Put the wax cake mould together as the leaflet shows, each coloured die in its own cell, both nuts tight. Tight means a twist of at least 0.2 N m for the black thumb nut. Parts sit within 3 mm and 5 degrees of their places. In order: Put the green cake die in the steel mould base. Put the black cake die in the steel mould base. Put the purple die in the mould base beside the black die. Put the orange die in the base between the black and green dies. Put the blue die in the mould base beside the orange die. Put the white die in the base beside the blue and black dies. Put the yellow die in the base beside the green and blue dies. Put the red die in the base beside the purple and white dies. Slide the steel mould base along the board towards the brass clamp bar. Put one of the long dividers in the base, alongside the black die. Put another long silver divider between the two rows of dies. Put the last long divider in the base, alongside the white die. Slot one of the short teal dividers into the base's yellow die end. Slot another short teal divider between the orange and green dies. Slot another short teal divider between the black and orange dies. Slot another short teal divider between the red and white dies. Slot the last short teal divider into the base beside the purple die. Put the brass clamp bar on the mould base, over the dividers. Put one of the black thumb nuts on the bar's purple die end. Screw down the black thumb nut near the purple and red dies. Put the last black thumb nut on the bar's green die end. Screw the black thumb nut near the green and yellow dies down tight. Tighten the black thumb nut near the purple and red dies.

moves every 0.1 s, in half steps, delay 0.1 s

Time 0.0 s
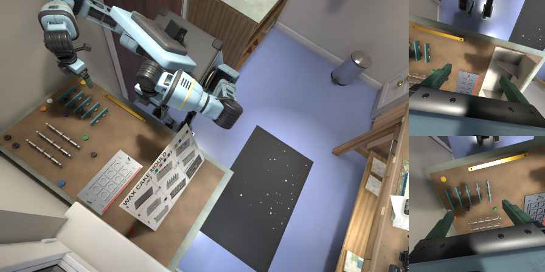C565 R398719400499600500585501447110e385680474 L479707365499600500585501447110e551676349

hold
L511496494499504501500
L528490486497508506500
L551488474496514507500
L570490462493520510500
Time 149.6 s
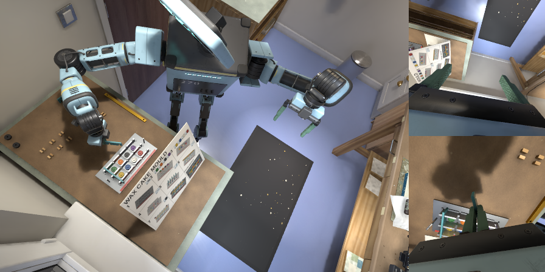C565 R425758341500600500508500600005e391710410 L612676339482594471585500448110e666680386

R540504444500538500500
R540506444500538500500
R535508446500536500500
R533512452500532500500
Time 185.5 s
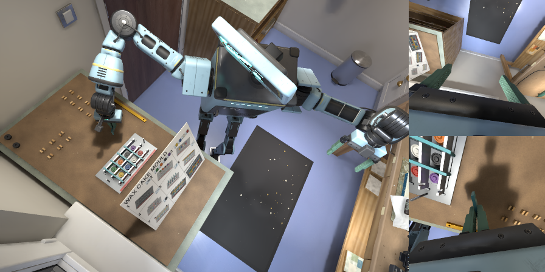C565 R432761365500600500400500494005e450663427 L663676307482594471585500448110e717680354

R552500469500464500500
R551500468500462500500
R549500469500462500500
R551500470501462499500e485522481
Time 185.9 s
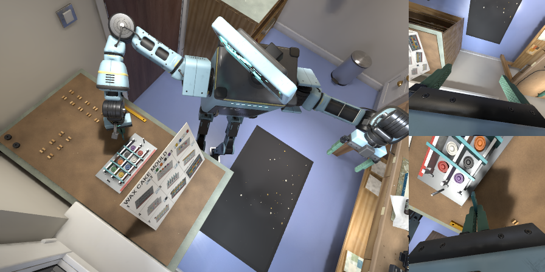C565 R444761358500600500406500466005e448664423 L663676307482594471585500448110e717680354

R551500470501462499500
R551500468500462500500
R551502470500462500500
R551502470500462500500
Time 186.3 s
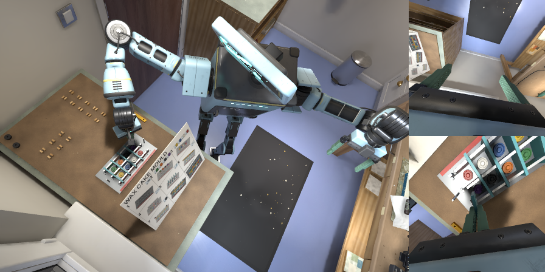C565 R455761351500600500420500440005e444669418 L663676307482594471585500448110e717680354

R550504472500464500500
R547504472499466499500
R536506478499474499500
R523508486500482500500
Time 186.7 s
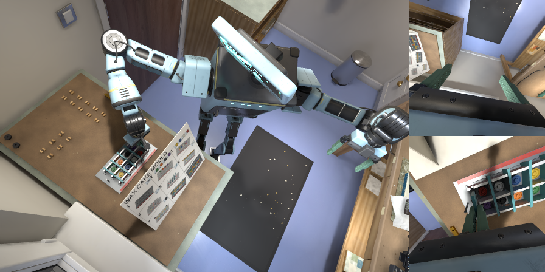C565 R466761345500600500439500421005e441675411 L663676307482594471585500448110e717680354

R512506492
R503502497500498500500
R500500500
hold
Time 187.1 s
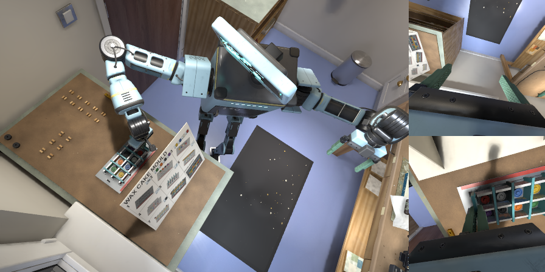C565 R469763343500600500446500416005e440678408 L663676307482594471585500448110e717680354

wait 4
R497502500
R494504500
R494508500501498499500
R496510499
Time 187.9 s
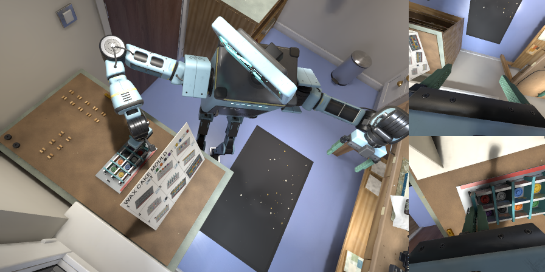C565 R468763343500600500446500416005e440678409 L663676307482594471585500448110e717680354

R499510499
R500510500
R500512500
R500512500
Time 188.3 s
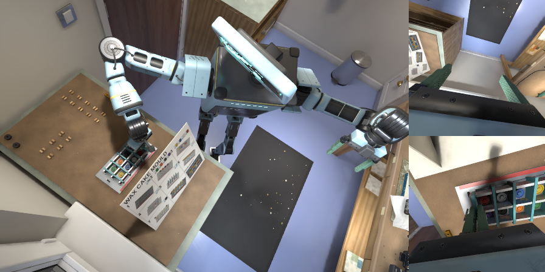C565 R468766343501600500447501415005e440679408 L663676307482594471585500448110e717680354

R500512500
R500510500
R500510500
R500510500
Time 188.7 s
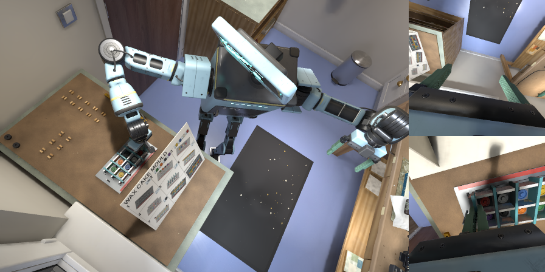C565 R468768343501600500447501415005e439680407 L663676307482594471585500448110e717680354

R500512500
R500512500
R500510500
R500512500
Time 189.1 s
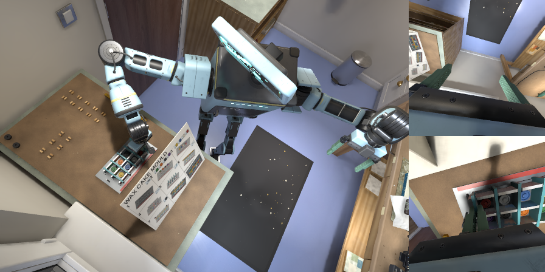C565 R468771343501600500446501416005e439681406 L663676307482594471585500448110e717680354

R500512500
R500510500
R500510500
hold
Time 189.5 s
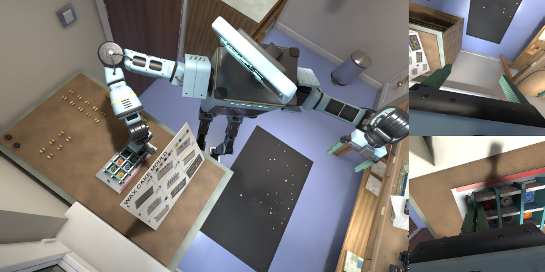C565 R468773343501600500446501416005e439682405 L663676307482594471585500448110e717680354

R499502499
hold
hold
R500500500
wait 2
R500500500500500500513
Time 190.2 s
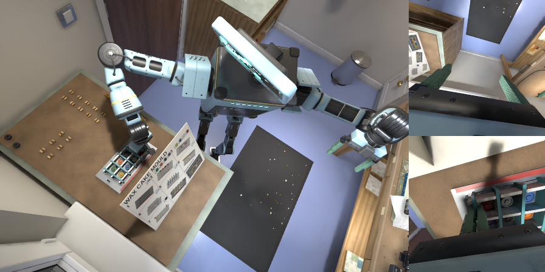C565 R468774343501600500446501416005e439682405 L663676307482594471585500448110e717680354

hold
hold
hold
R500486500
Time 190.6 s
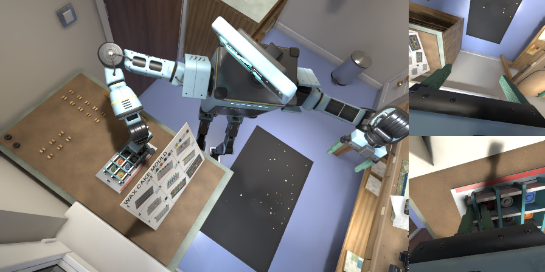C565 R468774343501600500446501416018e439682405 L663676307482594471585500448110e717680354

R500460500
R498434509499500501512e510470531
R494418524e518456549
R487432550
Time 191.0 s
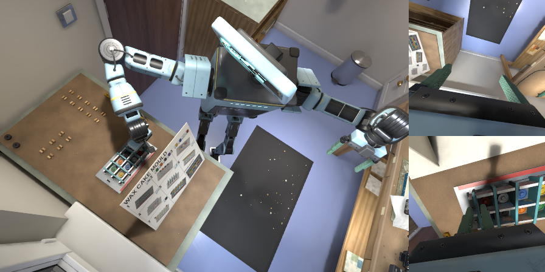C565 R468766343501600500446500416020e440678408 L663676307482594471585500448110e717680354

R477468582
R471494601
R470500608500498500500
R470504608e565452586
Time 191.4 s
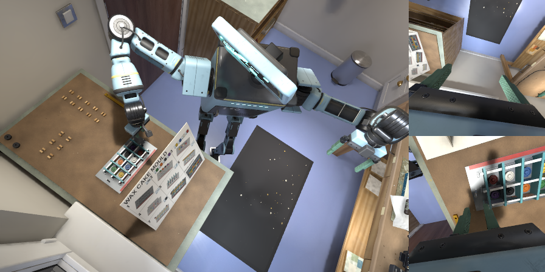C565 R463757359500600500446500416030e449663425 L663676307482594471585500448110e717680354

R470510605e565466577
R470524599e556476561
R473540589501500501500e538490542
R479548565
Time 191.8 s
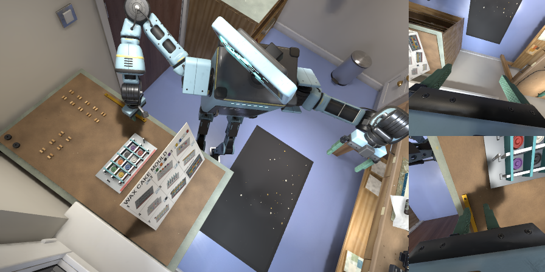C565 R457759382500600500447500415030e462655442 L663677307482594471585500448110e717680354

R488546535
R496534513
R499516504
hold
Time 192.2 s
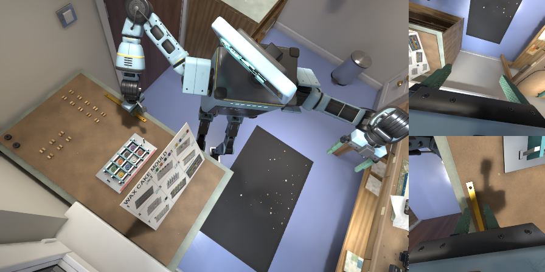C565 R454769392500600500447500415030e463657444 L663676307482594471585500448110e717680354

hold
hold
hold
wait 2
R486502509
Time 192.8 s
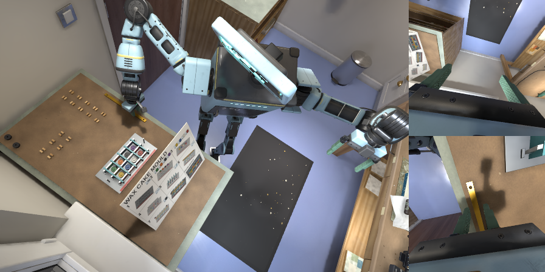C565 R454769392500600500447500415030e462657443 L663676307482594471585500448110e717680354

R471504520
R459508528
R452512532497500500500
R449516535
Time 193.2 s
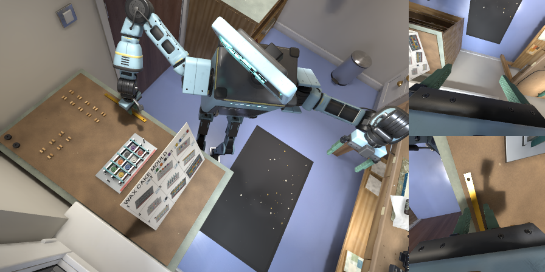C565 R448770395500600500447500415030e463657444 L663676307482594471585500448110e717680354

R452520535
R462528527e489524506
R473536518
R486534509
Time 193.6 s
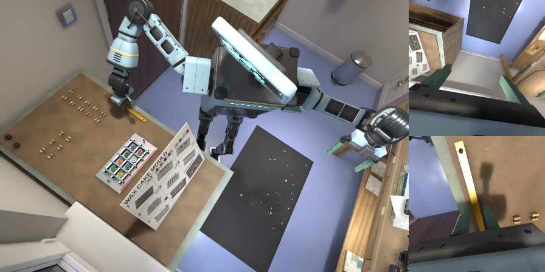C565 R438775403500600499447499415030e463660446 L663676307482594471585500448110e717680354

R494526503
R500514500
hold
hold
